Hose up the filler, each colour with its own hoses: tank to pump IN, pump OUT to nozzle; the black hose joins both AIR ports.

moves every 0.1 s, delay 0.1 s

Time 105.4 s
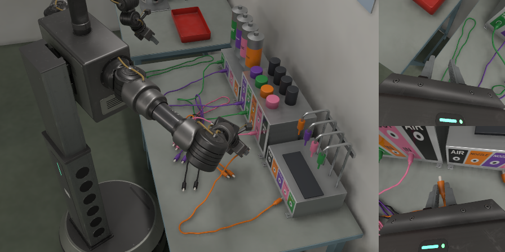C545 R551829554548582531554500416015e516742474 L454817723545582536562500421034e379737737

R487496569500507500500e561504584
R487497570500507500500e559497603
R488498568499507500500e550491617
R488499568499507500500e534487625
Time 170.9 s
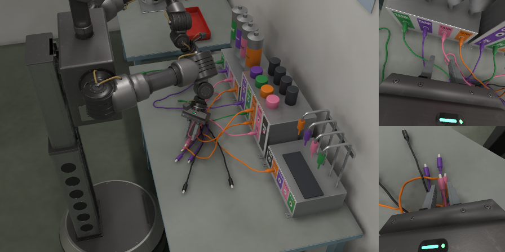C545 R496843576472582450412500548026e508741568 L517817669556582513523500403034e466727711

R498505497
R499502498
hold
hold
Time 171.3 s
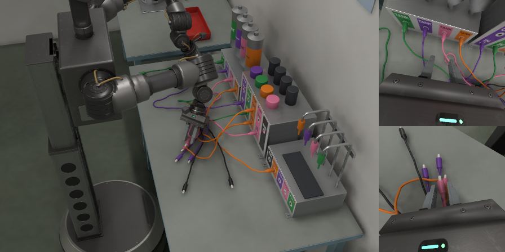C545 R495845575472582450412500548026e509743567 L517817669556582513523500403034e466727711

R500500500500499500474
hold
hold
hold
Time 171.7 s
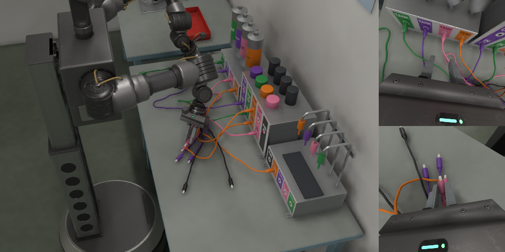C545 R495845575473582450412500547015e508743567 L517817669556582513523500403034e466727711

hold
hold
R500492500
R501482499500499499500
R508471492500493499500e503471496
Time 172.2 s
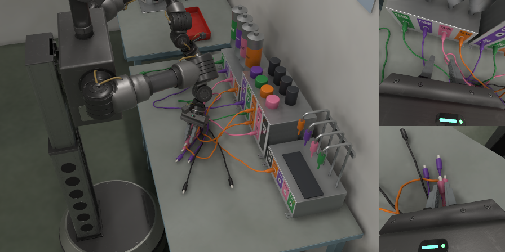C545 R495843575473582450412500547015e509742567 L517817669556582513523500403034e466727711

R516465483499486500500e502463496
R525470473499478501500e501464495
R531480467499471501500e501471493
R536487464499468500500e501474492
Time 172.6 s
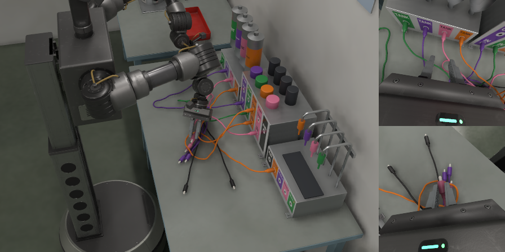C545 R504831566488582444402500521015e510727564 L517817669556582513523500403034e466726711

R536490463499468499500e503480488
R536492463499468499500e509488477
R536494463500467500500
R536496462500467500500
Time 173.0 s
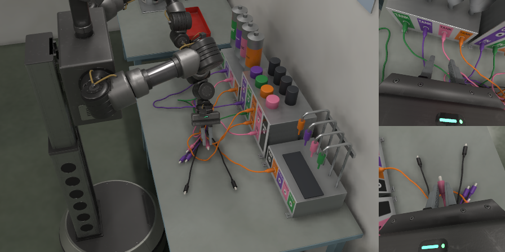C545 R519828551514581444403500476015e512721556 L517817669556582513523500403034e466726711

R536497462499467500500e512494462
R535498464499468500500e515501449
R535500464500468500500e515505437
R536500463500467499500e512507426
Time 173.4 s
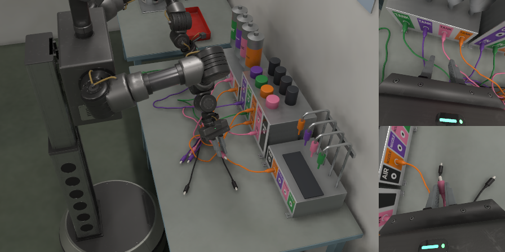C545 R533827537537581455423499436015e518720537 L517817669556582513523500403034e466726711

R536501463500467499500e507509415
R535501464500468499500e498512402
R535501464500469500500e486513393
R533502465500470499500e475510397
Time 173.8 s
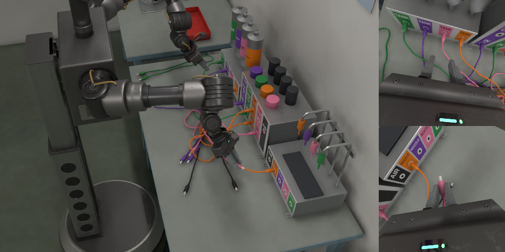C545 R547828523552581475459499409015e517724500 L517817669556582513523500403034e466727711

R531501467501472499500e467506408
R532502468501472499500e463508419
R534504469501471499500e460514429
R538507471501471499500e463522443
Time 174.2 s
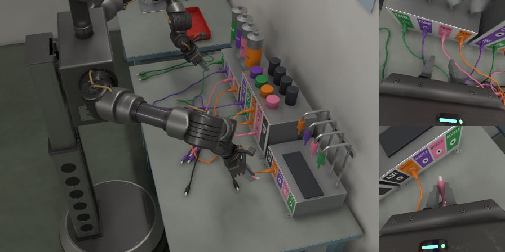C545 R559829510558581497496499400015e504728469 L517817669556582513523500403034e466727711

R541515476501475499500e475532464
R539522484501482499500e489536485 Le500500500
R532527494501490499500e500537501
R522526501e504532507
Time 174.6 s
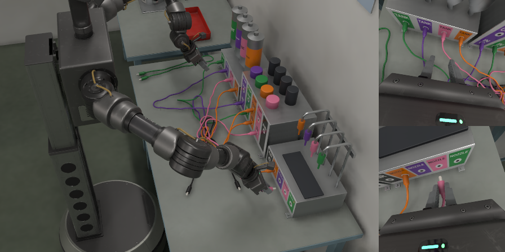C545 R573836503558581511520499402015e498737460 L517817669556582513523500403034e466727711

R513520504e504524508
R506512503
R502505502
R501502501
